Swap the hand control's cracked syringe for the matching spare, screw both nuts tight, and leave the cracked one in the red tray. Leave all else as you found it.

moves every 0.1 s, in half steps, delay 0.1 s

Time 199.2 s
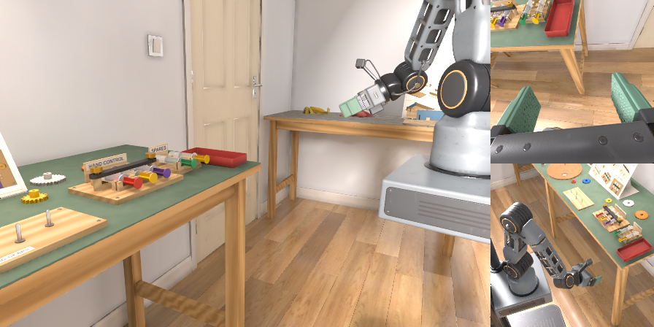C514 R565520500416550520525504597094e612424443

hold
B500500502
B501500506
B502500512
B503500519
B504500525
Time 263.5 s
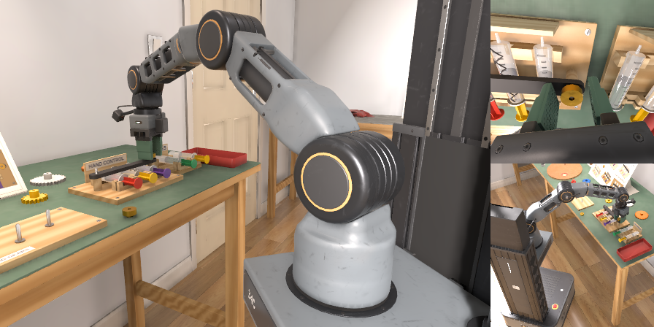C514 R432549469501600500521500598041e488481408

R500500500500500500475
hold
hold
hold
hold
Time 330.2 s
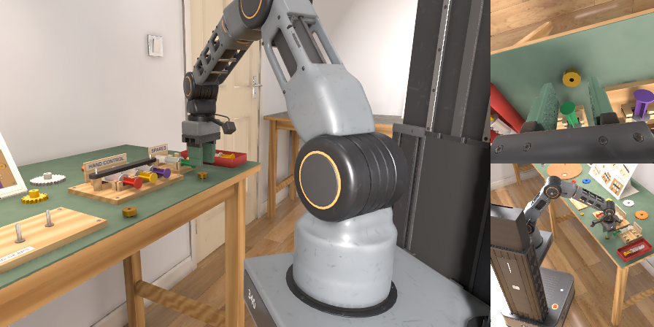C514 R467554466501600499453500412041e506466402

hold
hold
R498514499500506500500
R498528499500510500500
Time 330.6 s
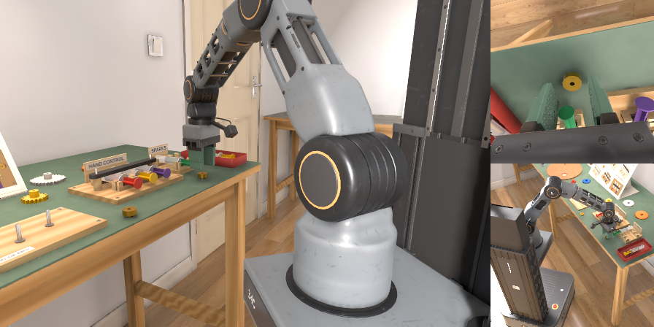C514 R467555466500600500454500411041e506466402

R500534500
R500530500
R500518500500502500500
hold
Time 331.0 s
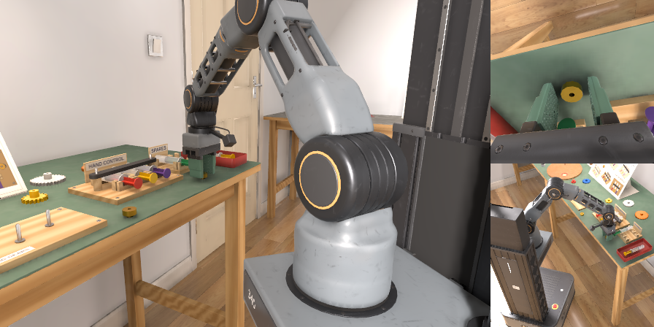C514 R467561466501600500450500413041e505468404

hold
R500500500500500500475
hold
hold
hold
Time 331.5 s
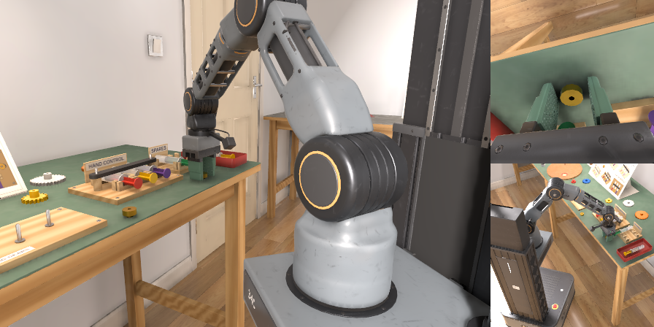C514 R467562466501600500450500414038e505468404

hold
hold
hold
hold
R500484500500488500500
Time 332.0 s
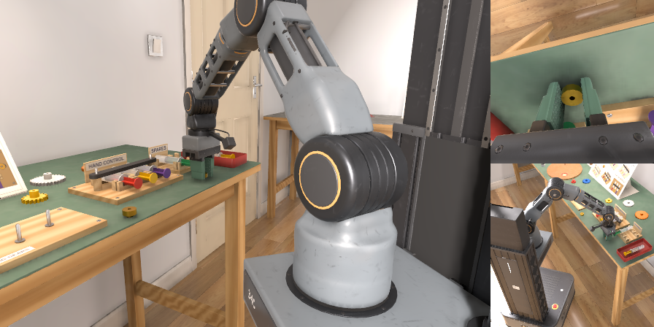C514 R467562466501600500450500414025e505468404

R500466500500472500500
R498446499500444500500
R494440500500418500500
R479444501500400500500
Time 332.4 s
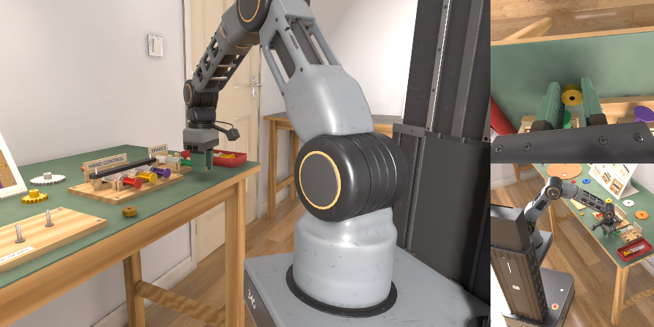C514 R467555466500600500470500405025e506466402

R460456502501394498500
R443468504501394498500
R431478505498394499500
R424482505498390499500
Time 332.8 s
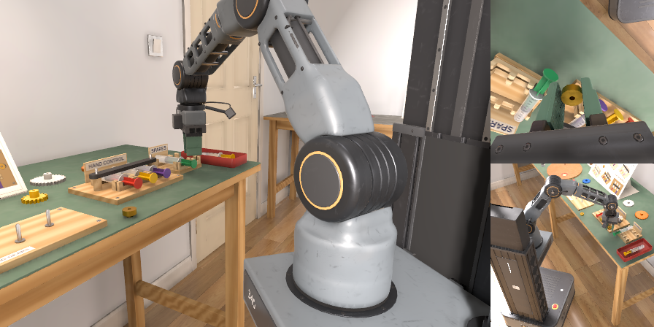C514 R459545467501600500544499410025e504466401

R424484505500392500500
R426482506499394502500
R429484504499394502500
R437496504499394502500
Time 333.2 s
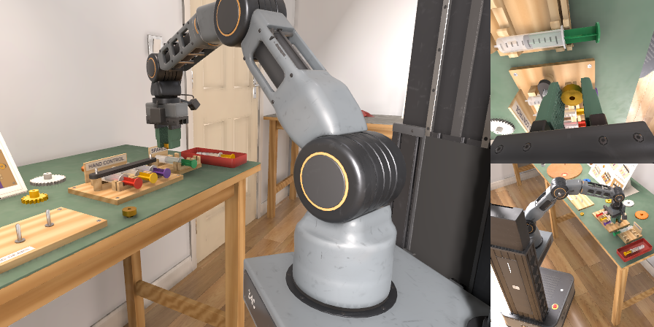C514 R443541468501600499595499469025e495473404

R452510502500402500500
R472520503500422500500
R487522501499448502500
R499512502501476502500
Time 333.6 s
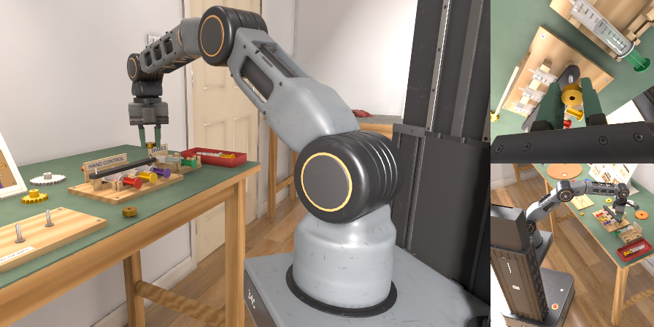C514 R432543469502600499593499538025e489480407

R502504501502492501500
hold
hold
R500500500
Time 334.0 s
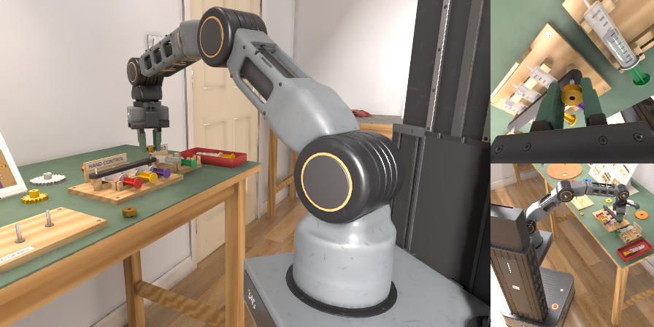C514 R432544469501600500588499548025e489480407

R500504500
R500510500
R500512500
R500512500
R500512500
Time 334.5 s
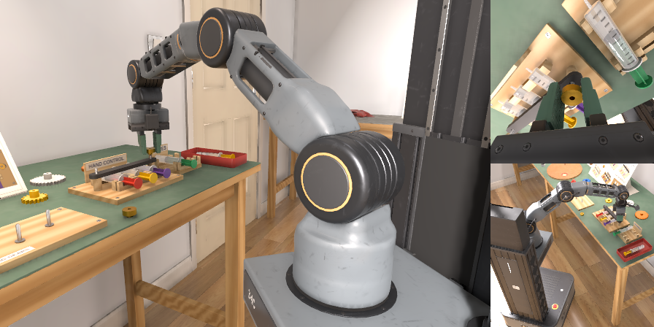C514 R432546469501600500588499548025e488480407

R500510500
R500504500
hold
hold
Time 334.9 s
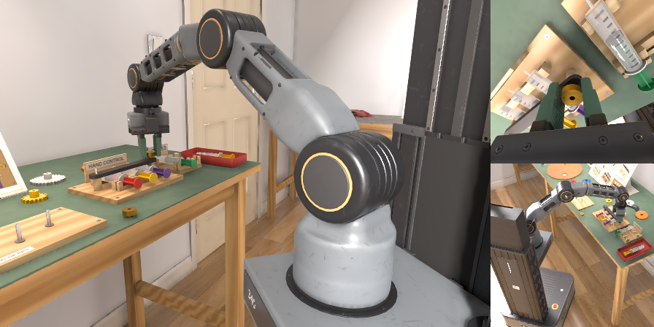C514 R432548469501600500588499548025e488481407

R500500500500546500500
R500500500500592500500
R500502500500610500500
R500502500500612500500
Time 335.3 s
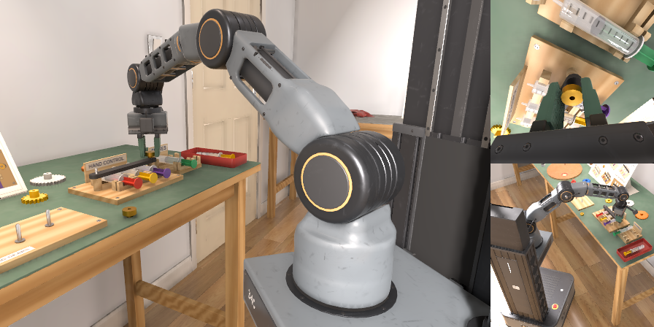C514 R432548469501600500600499507025e488481407

R500502500500612500500
R500502500500612500500
R500502500500612500500
R500502500500610500500
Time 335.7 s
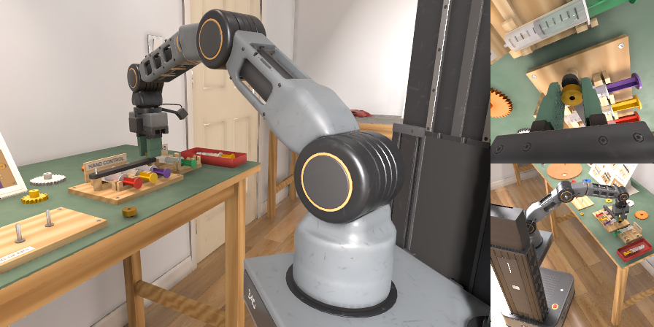C514 R432548469501600499572499431025e488481408

R499502502500612500500
R499502502500612500500
R499502502500612500500
R499502502500612500500
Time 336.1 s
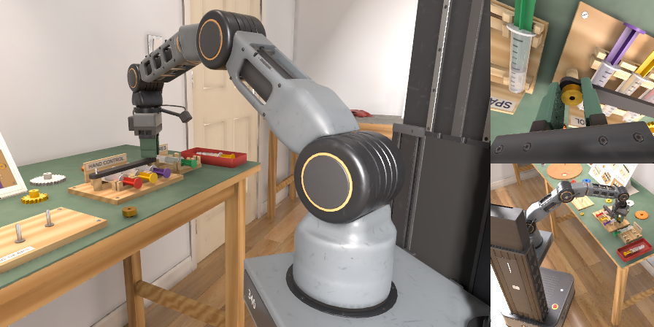C514 R432548469501600499497499400025e488481408

R499502502502612501500
R499502502502612501500
R499502502500612500500
R499502502500612500500
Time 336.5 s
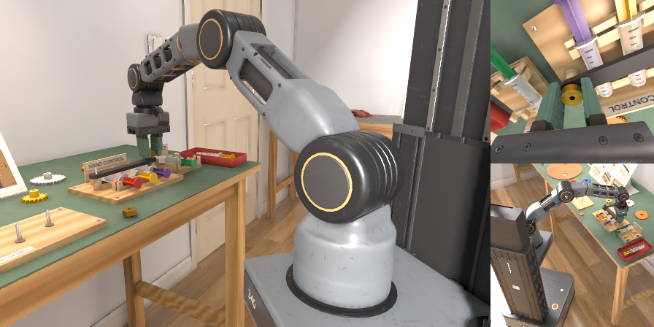C514 R432548468501600499424500435025e488481408

R499502502500612500500
R499502502500612500500
R499502502500612500500
R499502502500610500500
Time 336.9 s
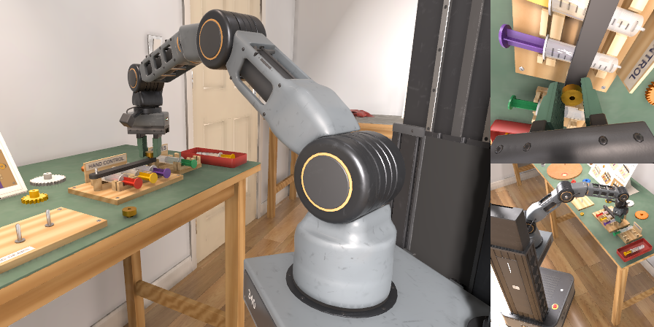C514 R432548468500600499402501522025e488481408

R499502502500614500500
R499502502500612500500
R499502502500612500500
R499502502500612500500
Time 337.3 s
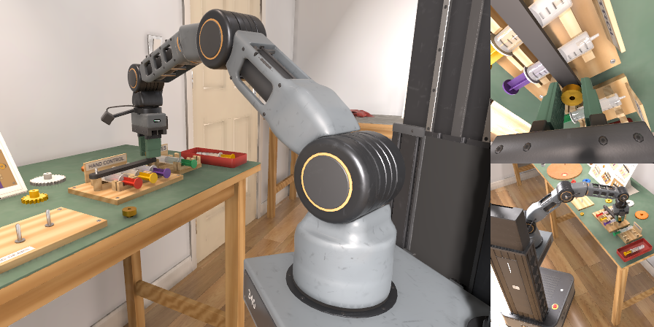C514 R432548469500600499451501587025e488481408

R499502502500612500500
R499502502500612500500
R499502502500612500500
R499502502500606500510
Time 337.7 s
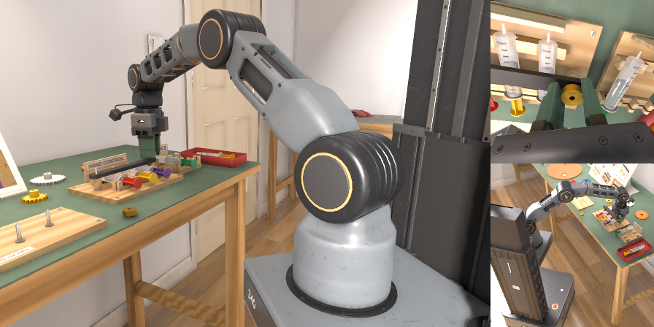C514 R432548469500600499530500595025e488481408

R499502502500568500508
hold
hold
hold
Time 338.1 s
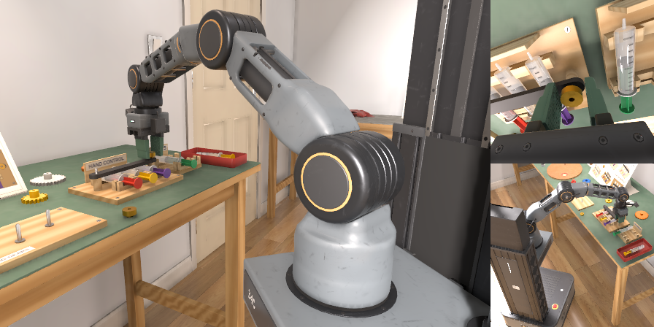C514 R432549469501600499557500582033e488481408

hold
R500500500500454500500
R501500498500408500500
R501500498500390500500
R500498500500390500500
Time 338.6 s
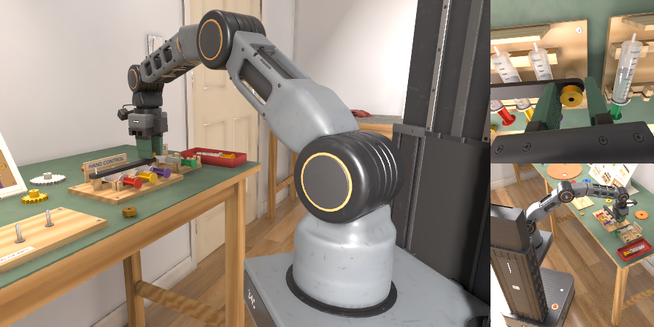C514 R432549469501600499527500596033e488481408

R500500500500390500500
R500500500500390500500
R500500500500390500500
R500500500500388500500
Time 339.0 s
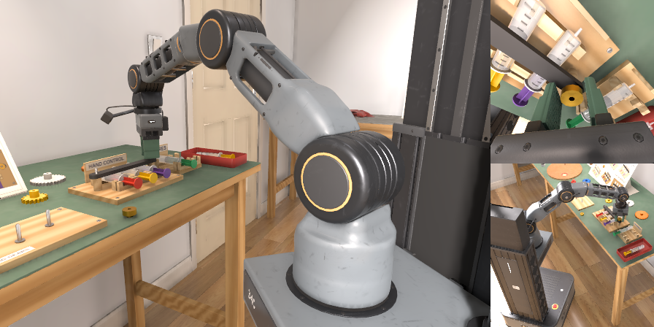C514 R432549469500600499449501586033e488481408

R500500500500388500500
R500500500500390500500
R500500500500388500500
R500500500500388500500
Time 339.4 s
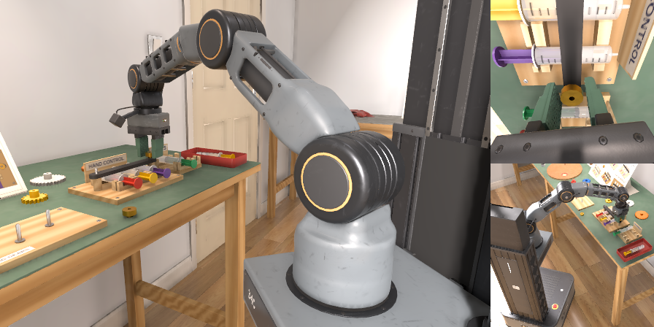C514 R432549469500600499402500521033e488481408

R500498500500390500500
R500498500501390498500
R500500500501390498500
R500500500500388500500
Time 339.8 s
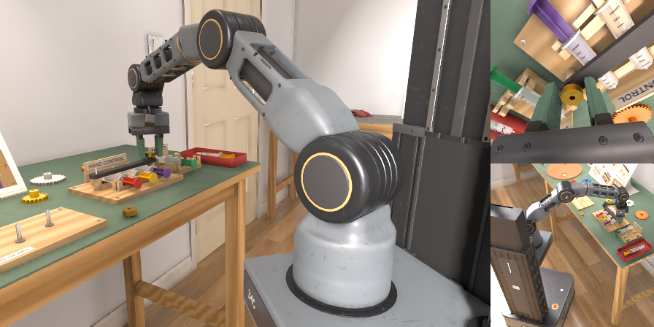C514 R432548469501600499418500442033e488481408

R500500500500388500500
R500500500500388500500
R500500500500390500500
R500498500500390500500
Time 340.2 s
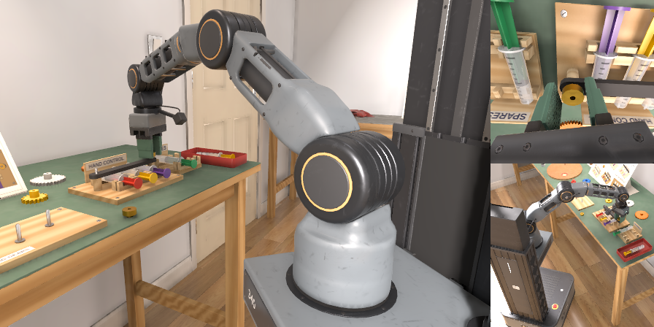C514 R432548469501600500487500401033e488481408

R500498500500390500500
R500500500500390500500
R500500500500390500500
R500500500500388500500
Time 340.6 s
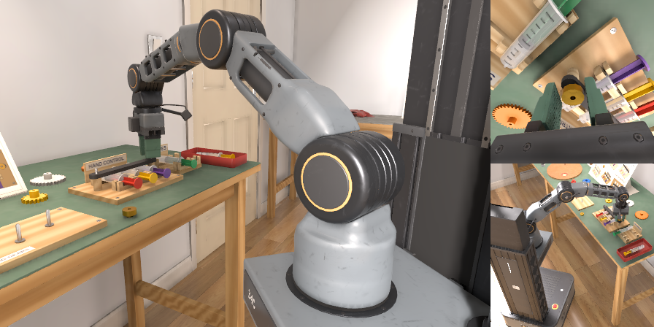C514 R432548469501600499571499429033e488481408

R500500500500388500500
R500500500500390500500
R500500500500390500500
R500500500500396500500
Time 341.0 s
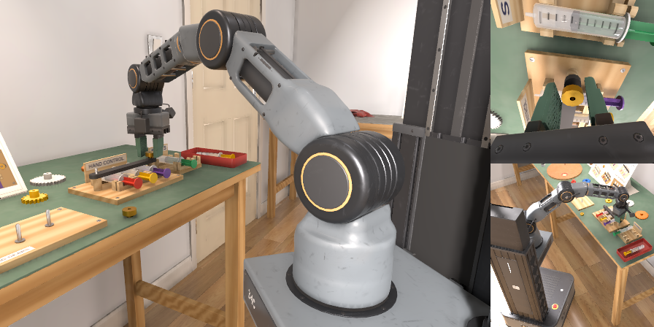C514 R432548469501600499600499494033e488481408

R500500500500434500500
R500498500500476500500
hold
R500500500500502500483
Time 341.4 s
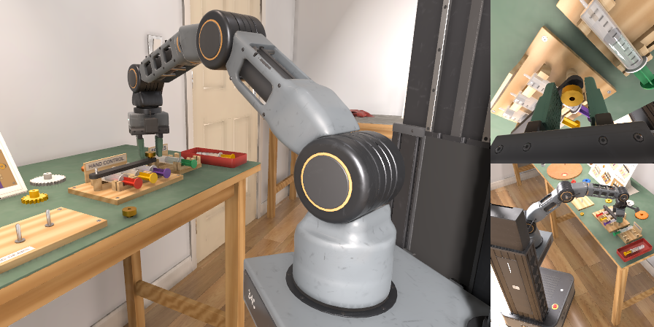C514 R432548469501600499590500543033e488481408

hold
R500500500500500500500
hold
hold
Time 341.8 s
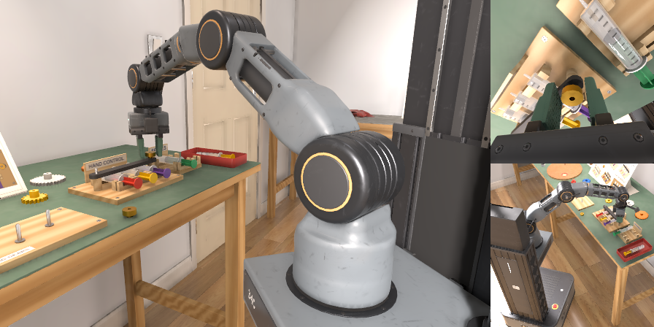C514 R432548469501600499591500542031e488481408

hold
hold
hold
R500500500500546500500
R500500500500592500500
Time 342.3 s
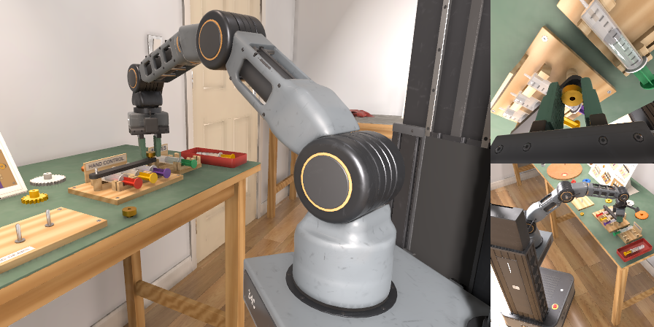C514 R432548469501600499592500539025e488481408

R500500500500608500500
R500500500500610500500
R500500500500610500500
R498500499500610500500
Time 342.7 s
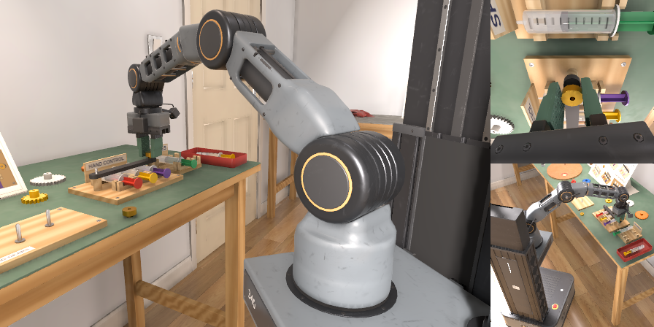C514 R432548469501600499592499461025e488481408

R498500499500610500500
R498500499500612500500
R498500499500610500500
R498500499500612500500
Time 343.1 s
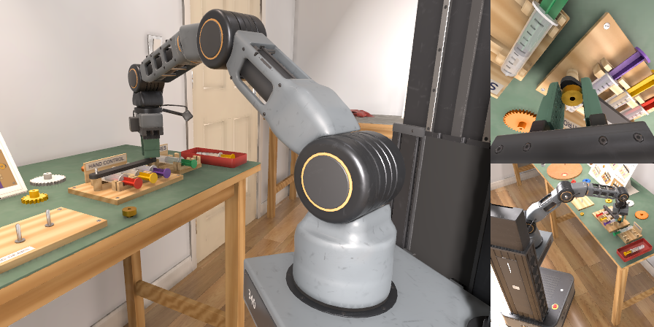C514 R433548469501600499535499406025e488481408

R498500501500612500500
R498500501500610500500
R498500501500612500500
R498500501500612500500
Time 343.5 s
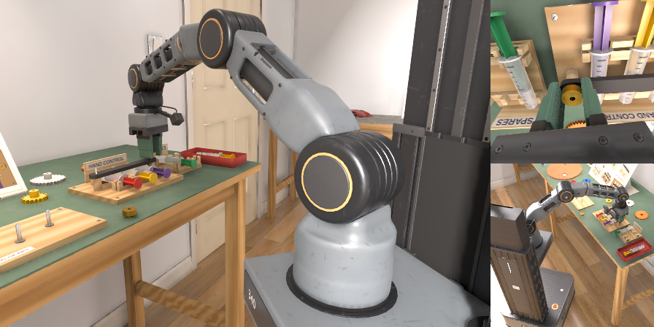C514 R433548468501600499454500411025e488481408

R498500501500612500500
R498500501500610500500
R497500503500610500500
R499500504500610500500
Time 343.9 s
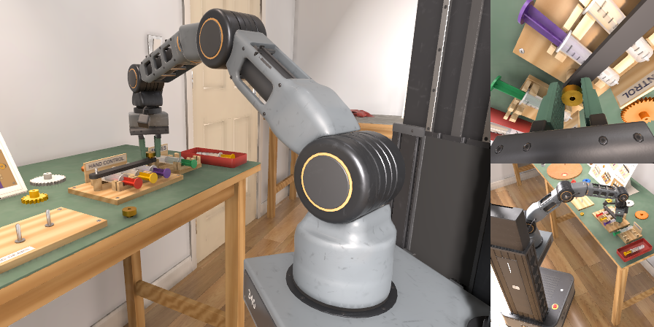C514 R432548468501600499404500474025e488481407

R499500504500610500500
R499500504500610500500
R499500502500610500500
R499500502500612500500
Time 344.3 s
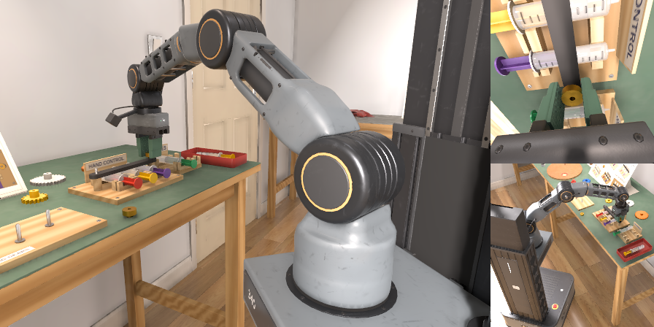C514 R432548468500600499414501552025e488481408

R499500502500612500500
R501500502500610500500
R501500502500612500500
R501500502500612500500
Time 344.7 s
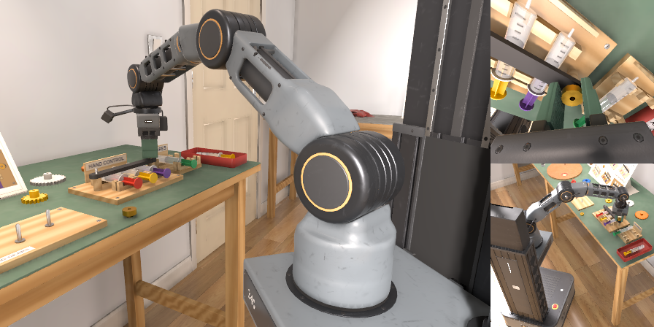C514 R432548468500600499480501598025e488481408

R502500501500612500500
R502500501500604500510
R502500501500564500508
R502500501500524500500
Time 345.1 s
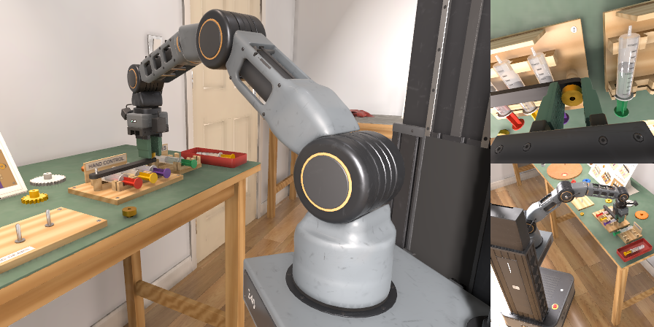C514 R432548469500600500554500584025e488481408

hold
hold
hold
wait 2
R500500500500456500500
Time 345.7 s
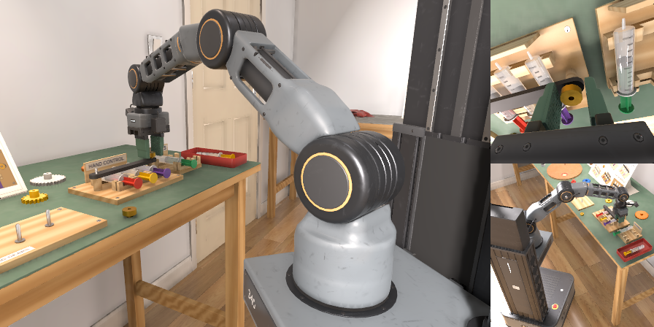C514 R432548469500600500557500582033e488481408

R500500500500412500500
R500500500500392500500
R500500500500392500500
R500500500500390500500
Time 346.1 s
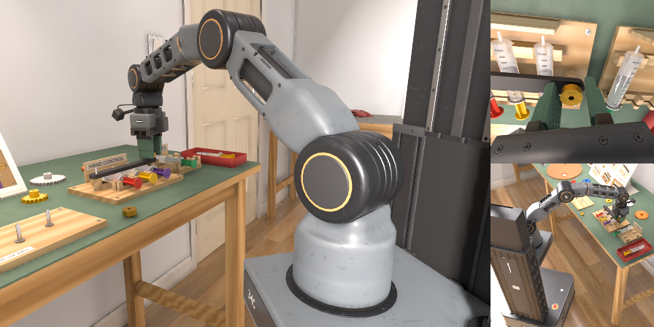C514 R432548469500600500510500600033e488481408

R500500500500390500500
R500500500500392500500
R500500500500392500500
R500500500500392500500
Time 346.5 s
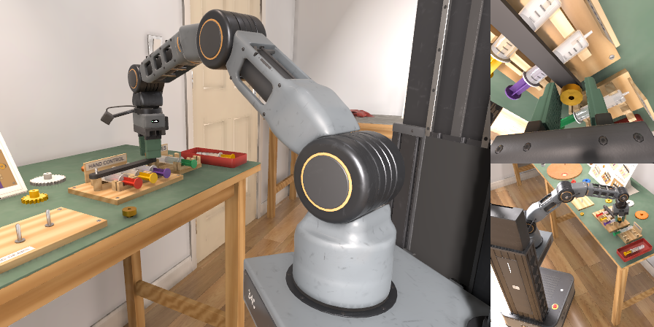C514 R432549469500600499427501569033e488481408

R500500500500390500500
R500500500501392498500
R500500500501392498500
R499498498500390500500
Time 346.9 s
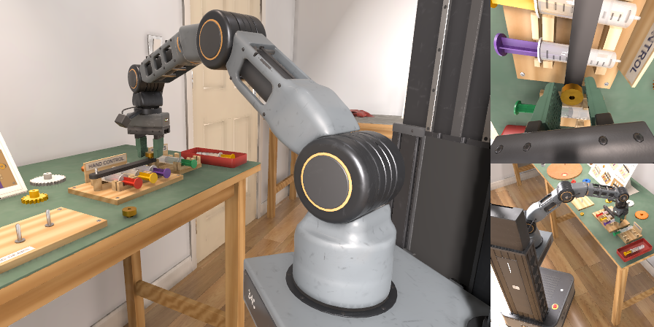C514 R432549469501600499400501505033e488481408

R500498500500390500500
R500500500500392500500
R500502500500392500500
R500500500500390500500
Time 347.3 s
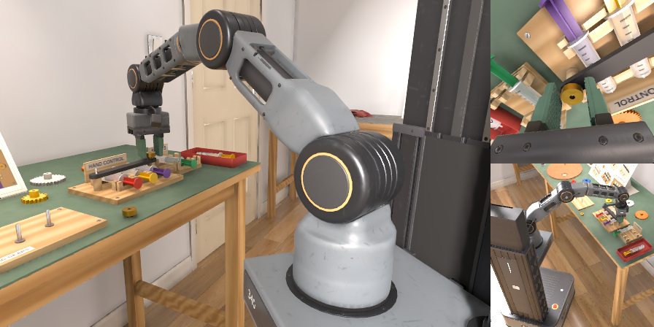C514 R432549469501600500434500425033e488481408

R500498500500390500500
R500500500500390500500
R500500500500394500500
R500500500500392500500
